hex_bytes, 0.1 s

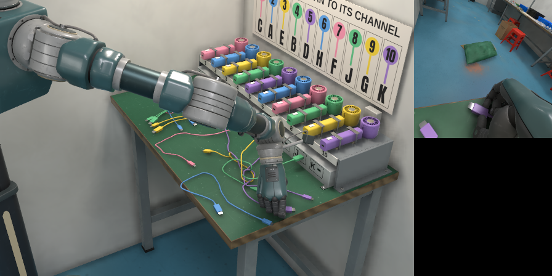R 204 898 1004, 21 98 0, -14 3 -99, 4, tips 18 33 105, 18 60 106, 6 43 73, -10 40 66, -21 39 59. Base. Camera 892, 0 55 83, 100 0 0

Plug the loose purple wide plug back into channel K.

800800800800800800FFF8068257E98047DE7E98018017EC800800800800800800800800800
